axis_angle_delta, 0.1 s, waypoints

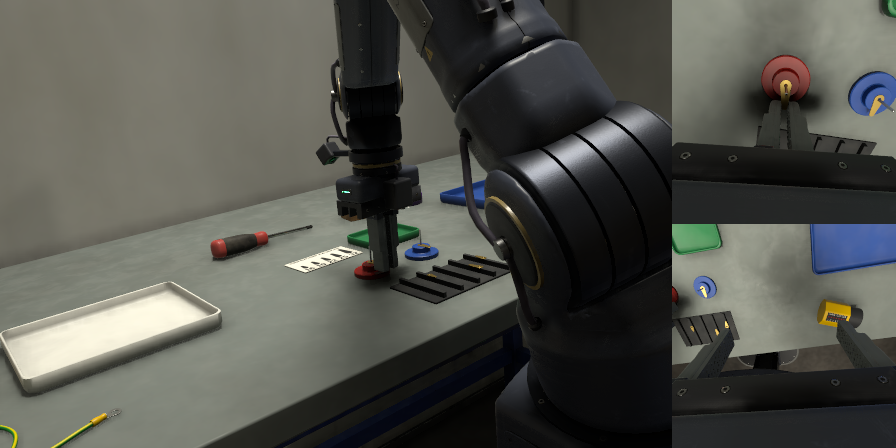R 469 -176 234, 0 0 -100, 0 -100 0, 110. L 454 94 25, 0 0 -100, 15 -99 0, 7. Camera -192 552 288, 83 -50 -25, -54 -84 -11

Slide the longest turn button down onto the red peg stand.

right position: 0.0 0.0 0.0
left position: -0.1 0.0 0.1; gripper: 1.7
